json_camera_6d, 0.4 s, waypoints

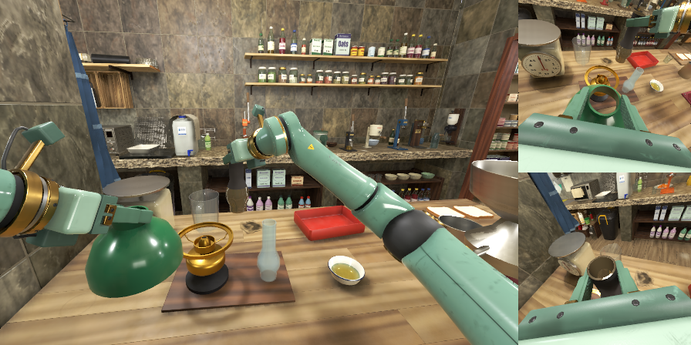R -70 -39 588, -56 18 81, 79 -18 59, 39. L -218 69 352, 28 26 93, 95 9 -31, 56. Base. Head -23 17. Camera 489, 0 -96 -30
{"right": {"position": [-0.070, -0.039, 0.588], "rotation": [-0.256, -0.966, 0.039, 0.787, -0.185, 0.588], "gripper": 0.039}, "left": {"position": [-0.218, 0.069, 0.352], "rotation": [0.164, -0.961, 0.222, 0.947, 0.091, -0.307], "gripper": 0.056}, "base": [0.000, 0.000, 0.000], "head": [-0.396, 0.299]}

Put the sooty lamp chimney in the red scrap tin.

{"right": {"position": [0.055, -0.026, 0.674], "rotation": [-0.182, -0.980, 0.080, 0.901, -0.133, 0.413], "gripper": 0.030}, "left": {"position": [-0.217, 0.068, 0.351], "rotation": [0.164, -0.961, 0.221, 0.947, 0.091, -0.307], "gripper": 0.046}, "base": [0.000, 0.000, 0.000], "head": [-0.396, 0.300]}
